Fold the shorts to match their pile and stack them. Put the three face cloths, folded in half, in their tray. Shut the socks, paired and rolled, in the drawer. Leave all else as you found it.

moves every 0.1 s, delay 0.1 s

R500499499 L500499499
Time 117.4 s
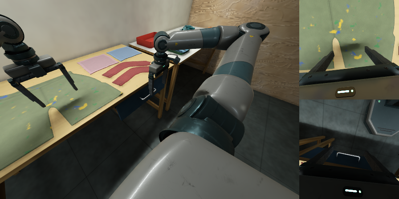C547 R514605373500600500439500421128e598532364 L395585334500600500561500579128e379529251 E448547

E509498
E533493
E566485
E599478
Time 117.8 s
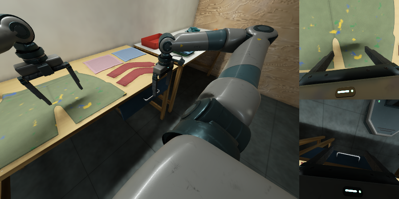C546 R530605370500600500430500428128e612533352 L407586345500600500569500572128e382529265 E454545

L500499498 E623473
E633470
E627471
E607476
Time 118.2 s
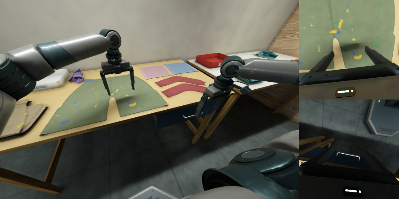C539 R597608334500600500403500474128e658535276 L479588376500600500596500526128e416531319 E485538

E575483
hold
hold
hold
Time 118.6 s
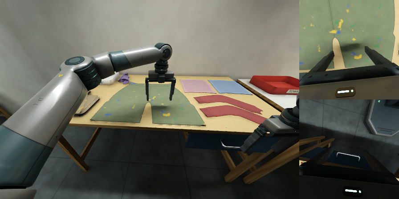C535 R620609306500600500400500499128e665536234 L516589376500600500600500501128e441533337 E500535

hold
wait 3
E491499
E467496
E435491
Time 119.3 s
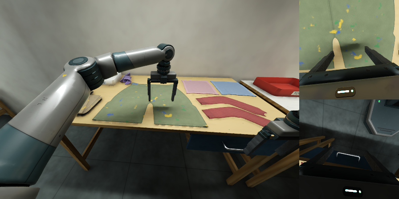C535 R619609308500600500400500498128e665537236 L515589376500600500600500502128e440533336 E499535

E406487
E392485
E397485
E422489
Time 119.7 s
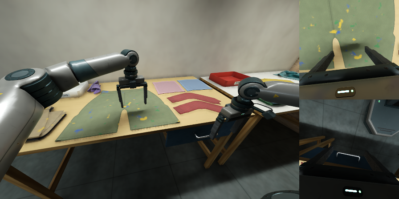C532 R581610346500600500408500461128e650538297 L459591370500600500592500539128e404534306 E477532

hold
hold
hold
hold
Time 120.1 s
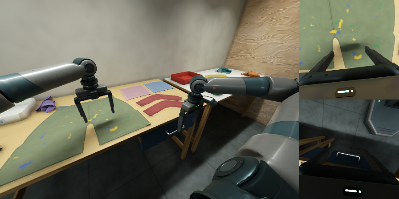C531 R555611360500600500418500443128e633538326 L430591358500600500582500558128e390535284 E465530

hold
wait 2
E506500
E525502
E555504
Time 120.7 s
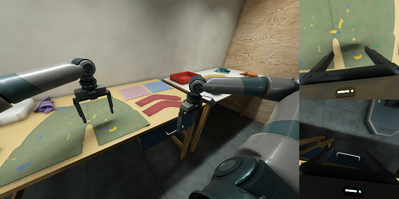C531 R558611358500600500417500445128e635538323 L433591360500600500583500556128e392535287 E467530

E588506
E618508
E639510
E649511
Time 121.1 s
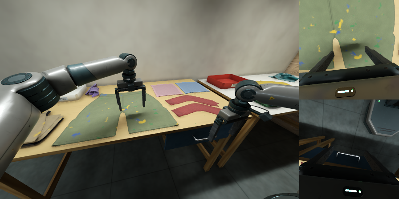C532 R609610321500600500401500486128e663538256 L496591376500600500599500515128e427534328 E492532

E648511
E635509
E611508
E578505
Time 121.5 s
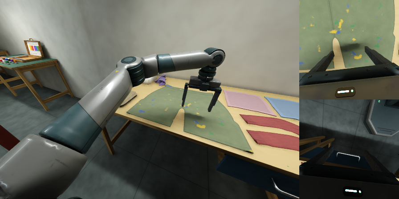C535 R642609244500600500410500544128e650537160 L580590353500600500590500456128e496533352 E526534

hold
hold
hold
hold
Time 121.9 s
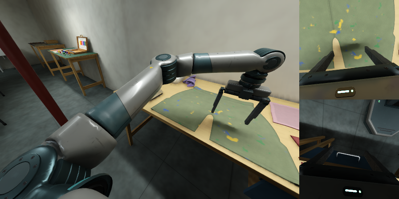C535 R643609223500600500418500557128e638537139 L598589340500600500582500443128e514533351 E535535

hold
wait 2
L480495507
L461492515
L446488522
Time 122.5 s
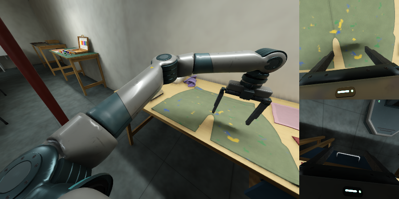C535 R643609223499600500418500557128e638537139 L595589341500600500582500443128e509532355 E535535

L441487523e446495528
L440487523e445494525
L440488523
L440488523
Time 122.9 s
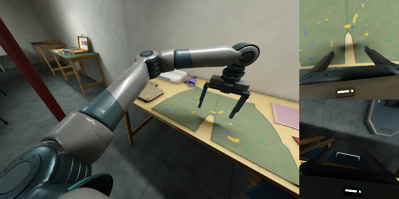C535 R643609223500600500418500557128e638536138 L577585348501600500582500443128e491531363 E535535

L440488523
L440488523
L440487523
L440487524e444498509
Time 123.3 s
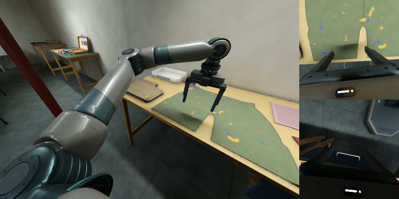C535 R643609223500600500418500557128e638536138 L557581356501600500582500443128e472531369 E535535

L440488524e444498506
L440488523e444496503
L440488523e442491499
L440488523e443490496
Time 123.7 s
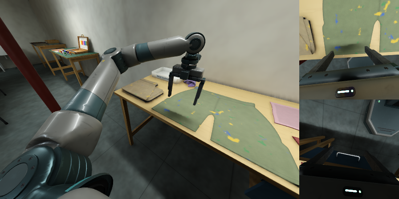C535 R643609223500600500418500557128e638536138 L538577364501600500582500443128e453529370 E535535

L440487523
L440488523
R499499499 L441488523e447502492
L441488523e448496488
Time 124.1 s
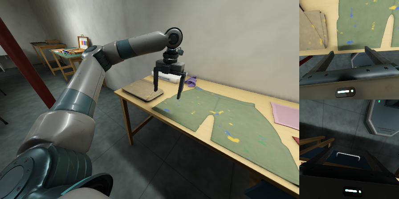C535 R643609223500600500418500557128e638536138 L519574372500600500582500443128e434528368 E535535

L440488523e450496486
L440488523e452501486
L441488524e456506487
L441488524e458503485
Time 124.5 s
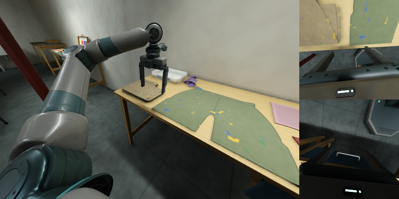C535 R643609223500600500418500557128e639536138 L499570380501600500582499443128e417528364 E535535

L441488524e459502483
L440488523e462503483
L444488521e466505484
L459491515
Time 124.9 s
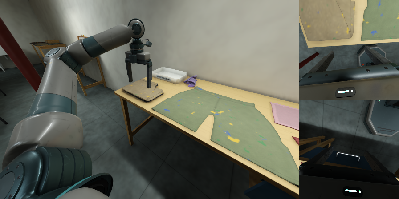C535 R643609223500600500418500557128e639536138 L480566387501600500582499443128e404529358 E535535

hold
hold
hold
hold
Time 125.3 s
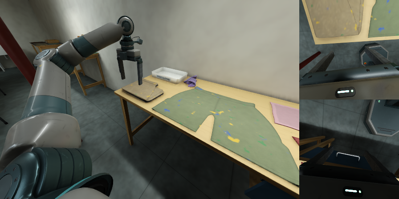C535 R643609223500600500418500557128e639537138 L472565390500600500582500443128e402530356 E535535

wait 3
L499499499
hold
hold
R499499499
R499497499
R499495499e501497501 Le499498500
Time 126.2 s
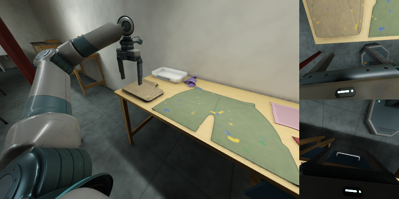C535 R643609223500600500418500557128e639536138 L472565390500600500582500443128e402530356 E535535

R500492499e501494501 L499500499e498497500
R500489499e501491501 Le497495500
R499487499e501489501 Le497493500
R499484499e501487501 Le496491500
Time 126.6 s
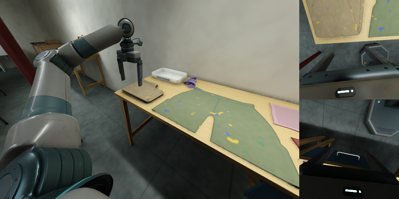C535 R643609223500600500418500557128e639536138 L472568390500600500582500443128e401531356 E535535

R499482499e501485501 Le496490500
R500480499e501482501 Le496489500
R500478499e501480501 Le496488500
R500476499e501478501 Le495486500
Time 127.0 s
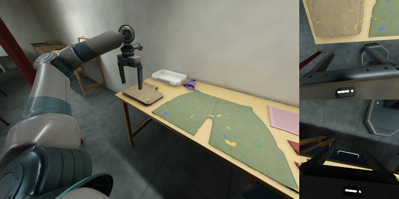C535 R643609223500600500418500557128e639536138 L472574390500600500582500443128e399534356 E535535

R499474499e501477501 Le495485500
R499473499e501476501 Le495484499
R499472499e501477501 Le495485499
R499470499e501477501 Le496485500
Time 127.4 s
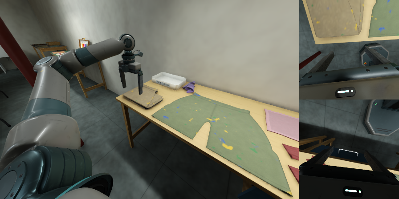C535 R643608223500600500418500557128e639536138 L472582390500600500582500443128e398537356 E535535

R500470499e501476501 Le496484500
R500470500e501475501 Le496483500
R500472499e501476501 Le496483499
R499474499e501477501 Le497484500
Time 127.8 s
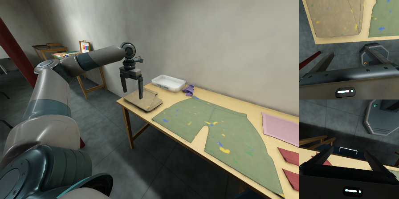C535 R643607223500600500418500557128e639536138 L472591390500600500582500443128e396540356 E535535

R499474499e501477501 Le497484500
R499474499e501477501 Le498483500
R500475499e501478501 Le498483500
R500475499e501479501 Le498484500
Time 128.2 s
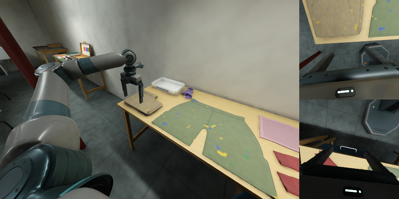C535 R643607223500600500418500557128e638536138 L472599390500600500582500443128e395543356 E535535

R500477499e502480501 Le498485500
R499478499e502478501 Le498483500
R499479499e502476501 Le499481500
R499480499e501478501 Le499482500
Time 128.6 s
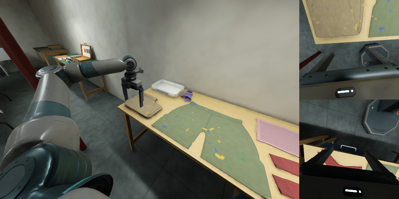C535 R643608223500600500418500557128e639536138 L472607390500600500582500443128e395546355 E535535

R499483499e501483501 L500499499e499486500
R499485499e501487501 Le500489500
R499488499e501491501 L500498500e500492501
R499490499e501493501 Le500493501
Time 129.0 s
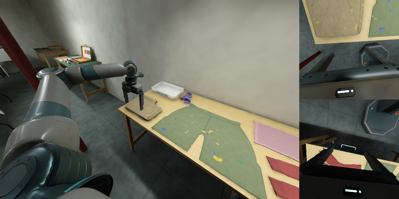C535 R643608223500600500418500557128e639536138 L472613390500600500582500443128e394547356 E535535

R499493499 L499498499
hold
hold
hold
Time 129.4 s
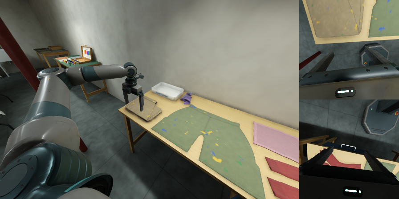C535 R643608223500600500418500557128e639536138 L472614390500600500582500443128e394547355 E535535

E497502
E479509
E450520
E423531
E412536
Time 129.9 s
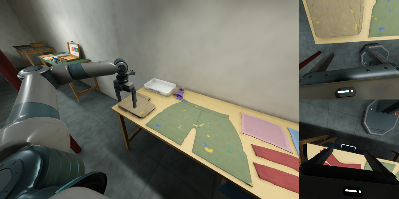C539 R642607247500600500410500543128e652535163 L446613384500600500591500458128e375546337 E525539

E423531
hold
hold
hold
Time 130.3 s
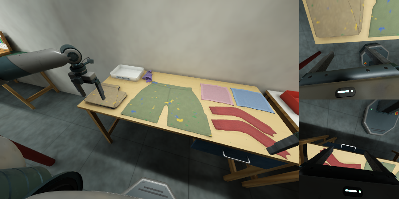C545 R633605284500600500402500518128e664532205 L408610366500600500598500482128e352544302 E511545

hold
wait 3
E496500
E477497
E447492
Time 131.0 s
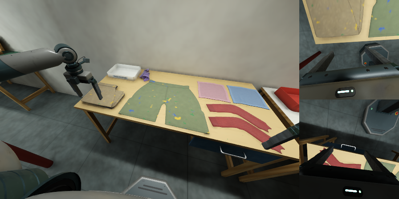C545 R632605286500600500401500517128e664532208 L406610364500600500599500484128e350544300 E510545

E413487
E386483
E372482
E375482
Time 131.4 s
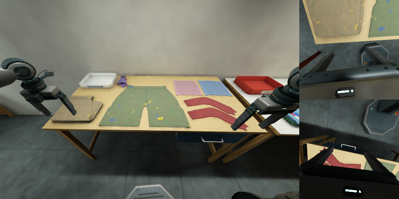C542 R603606329500600500402500480128e661533268 L364611320500600500598500521128e336545240 E488542

E395485
E428489
hold
hold
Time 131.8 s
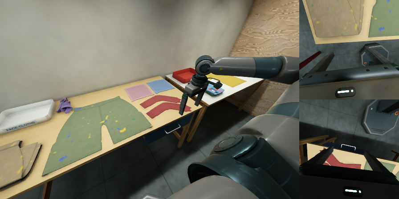C539 R552607362500600500419500441128e631535331 L339613255500600500580500559128e346546170 E464538

hold
hold
hold
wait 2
B501503498
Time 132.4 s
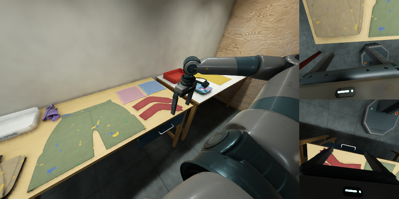C538 R548607364500600500421500438128e628535335 L338613249500600500578500562128e348546165 E462538

B504509492
B509518483
L498501499 B514528475
B518537468
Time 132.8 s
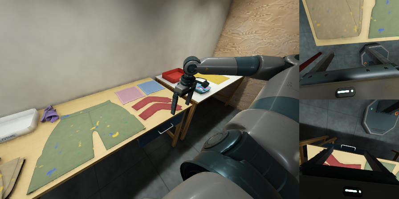C538 R547608364500600499421499438128e625535333 L337612249500600500578500562128e344546166 E462538

B522544462
B525550457
B528554452
B530557448
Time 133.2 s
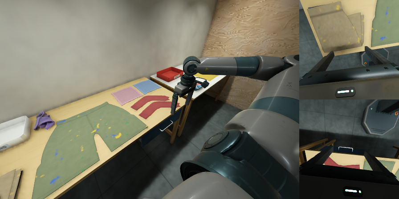C538 R548607364500600500421500438128e626535332 L338613250500600500578500562128e343546168 E462538

B532559446
B532560446
B531560446
B530558448
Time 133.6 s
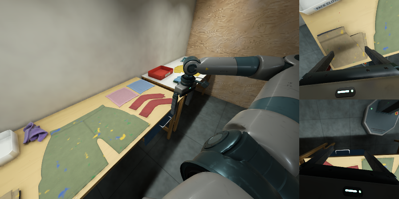C538 R548607364500600500421500438128e626535332 L338613250500600500578500562128e344546168 E462538

B528554451
R502500500 B525549456
B522543462
B518536468
